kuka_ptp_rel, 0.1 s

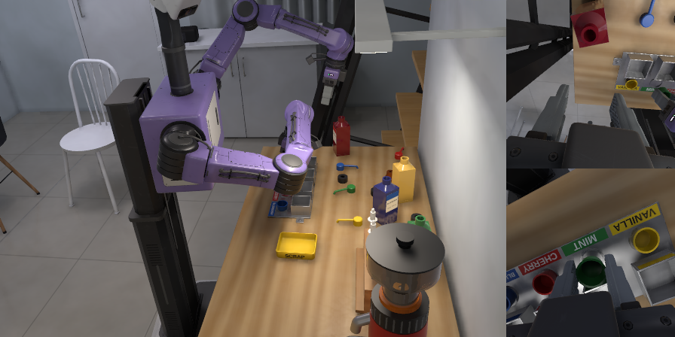R joints 72 1 95 90 -59 -109 -35, 339 132 69, -24 9 -97, 37 93 0, 36. L joints 147 32 20 90 -10 -98 33, 496 321 233, -21 6 -98, -25 -97 0, 54. Torso joints 705. Base. Camera 370 -1279 905, -9 86 -51, 99 5 -10

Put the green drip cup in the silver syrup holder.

R: PTP_REL {A1 -0.17, A2 0.06, A3 -0.19, A4 -0.05, A5 -0.12, A6 0.17, A7 -0.65}
R: GRIP(33.1)
